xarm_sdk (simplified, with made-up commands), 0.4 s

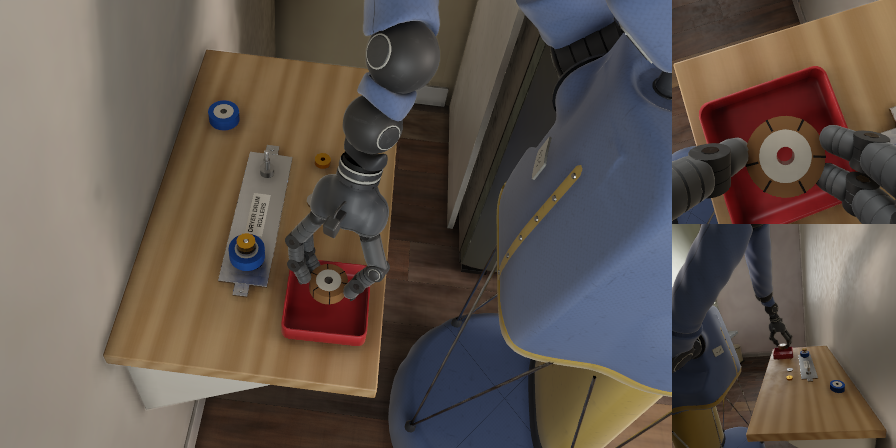R 462 181 83, 11 32 -94, 93 -36 -1, 49, tips 0 -36 176, 15 35 178, -15 34 178. Base. Camera 436 722 968, 3 -59 -81, -99 -13 6
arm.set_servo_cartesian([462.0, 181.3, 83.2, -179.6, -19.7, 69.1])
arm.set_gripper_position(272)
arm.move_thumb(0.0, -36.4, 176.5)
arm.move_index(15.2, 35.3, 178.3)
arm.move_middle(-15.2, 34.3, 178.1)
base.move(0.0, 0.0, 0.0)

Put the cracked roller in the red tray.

arm.set_servo_cartesian([461.0, 184.0, 58.2, -179.8, -20.0, 67.2])
arm.set_gripper_position(191)
arm.move_thumb(0.0, -23.9, 173.5)
arm.move_index(15.2, 24.6, 176.3)
arm.move_middle(-15.2, 24.6, 176.1)
